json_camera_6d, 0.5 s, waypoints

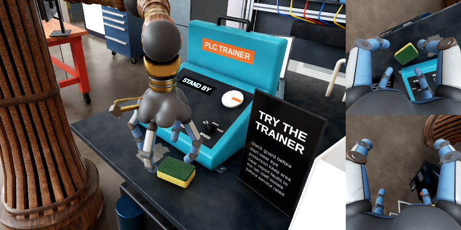R -876 -39 524, 0 85 53, 92 -20 33, 195, tips 0 -110 179, 109 0 179, 0 109 179, -109 0 179. L -22 92 673, 0 85 52, -92 -20 34, 107, tips 0 63 179, 62 0 179, 0 -63 179, -63 0 179. Camera 546, 0 -85 -53
{"right": {"position": [-0.876, -0.039, 0.524], "rotation": [-0.382, -0.488, 0.785, 0.924, -0.197, 0.327], "gripper": 0.195, "thumb": [0.000, -0.110, 0.179], "index": [0.109, 0.000, 0.179], "middle": [0.000, 0.109, 0.179], "ring": [-0.109, 0.000, 0.179]}, "left": {"position": [-0.022, 0.092, 0.673], "rotation": [-0.395, 0.483, -0.782, -0.919, -0.205, 0.338], "gripper": 0.107, "thumb": [0.000, 0.063, 0.179], "index": [0.062, 0.000, 0.179], "middle": [0.000, -0.063, 0.179], "ring": [-0.063, 0.000, 0.179]}}

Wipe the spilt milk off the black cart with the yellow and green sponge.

{"right": {"position": [-0.875, -0.038, 0.523], "rotation": [-0.382, -0.487, 0.785, 0.924, -0.199, 0.327], "gripper": 0.195, "thumb": [0.000, -0.110, 0.179], "index": [0.109, 0.000, 0.179], "middle": [0.000, 0.109, 0.179], "ring": [-0.109, 0.000, 0.179]}, "left": {"position": [-0.081, 0.084, 0.627], "rotation": [-0.395, 0.484, -0.781, -0.919, -0.211, 0.334], "gripper": 0.106, "thumb": [0.000, 0.063, 0.179], "index": [0.063, 0.000, 0.179], "middle": [0.000, -0.063, 0.179], "ring": [-0.063, 0.000, 0.179]}}
